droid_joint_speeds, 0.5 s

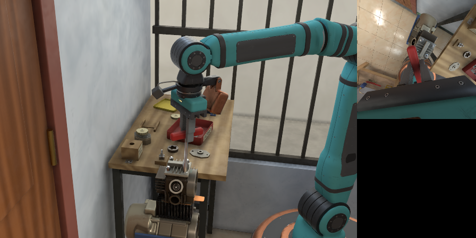R joints -20 -7 101 0 86 170, 561 179 217, 0 0 -100, 50 -87 0, 18. Base. Camera 590 1138 712, 0 -91 -42, -100 -1 3

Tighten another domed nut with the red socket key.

[0.01, 0.00, -0.01, 0.00, 0.01, -1.64, 1.00, 0.000, 0.000, 0.000]
